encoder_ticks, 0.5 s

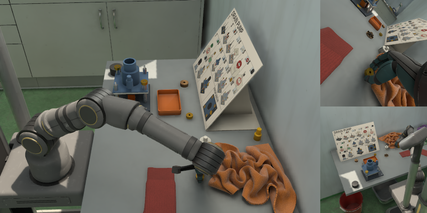R joints 17 47 -15 58 45 91 -114, 536 -112 20, 0 0 -100, 17 99 0, 26, tips 13 19 105, 18 59 106, 4 57 105. Torso joints 374. Base. Camera 410 -754 809, 1 77 -63, 100 -3 -1
2242,2579,1883,2713,2562,3080,749,26,13,19,105,18,59,106,4,57,105,374,0,0,2048

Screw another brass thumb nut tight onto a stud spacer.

2242,2581,1884,2718,2562,3073,745,4,14,32,102,17,48,104,3,51,104,374,0,0,2048
